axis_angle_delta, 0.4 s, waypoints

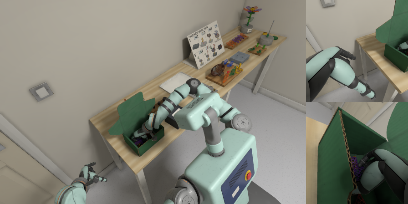R 525 139 813, 0 1 -100, 70 71 1, 19, tips 14 18 90, 14 60 91, 5 38 54. L 441 413 974, 0 -57 -82, -100 0 0, 61, tips 13 11 103, 13 -89 104, 5 -37 63. Base. Camera 15 403 1698, 56 -43 -71, -67 -74 -8

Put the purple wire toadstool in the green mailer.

right position: 0.1 -0.1 0.0; gripper: 0.4; thumb: -0.1 0.3 -0.1; index: 0.0 -0.4 -0.1; middle: 0.0 0.0 0.0
left position: 0.0 0.0 0.0; rotation: 0.00 -0.99 -0.12 0.1; gripper: 6.1; thumb: 0.0 0.0 0.0; index: -0.1 0.0 0.0; middle: 0.0 0.0 0.0
base: 0.0 0.0 0.0
